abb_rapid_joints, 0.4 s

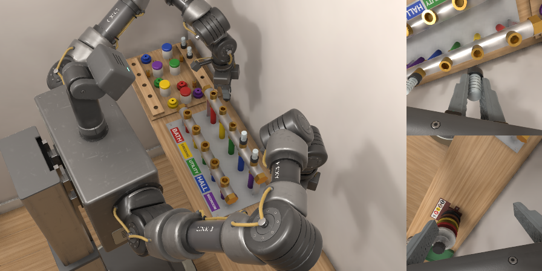R joints 154 43 -131 122 -75 41 -152, 406 -335 387, 0 0 -100, 76 65 0, 110. L joints 117 21 -108 110 -69 16 138, 507 127 255, 10 -8 -99, 66 75 1, 17. Torso joints 738. Base. Camera -54 -722 1422, 28 51 -81, 87 -50 -1
T_ROB_R: MoveAbsJ [154.2,42.6,-130.8,121.9,-74.9,41.1,-152.3], vmax, fine, tool0;
T_ROB_R: g_MoveTo 110.0;
T_ROB_L: MoveAbsJ [117.3,21.1,-108.0,109.8,-69.3,15.9,138.0], vmax, fine, tool0;
T_ROB_L: g_MoveTo 16.5;
Set_torso [738.1];
Set_base [0.0,0.0,0.0];

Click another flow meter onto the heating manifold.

T_ROB_R: MoveAbsJ [154.2,42.5,-130.7,121.8,-74.9,41.2,-152.2], vmax, fine, tool0;
T_ROB_L: MoveAbsJ [113.7,12.8,-105.9,108.2,-68.2,12.9,144.8], vmax, fine, tool0;
T_ROB_L: g_MoveTo 8.5;
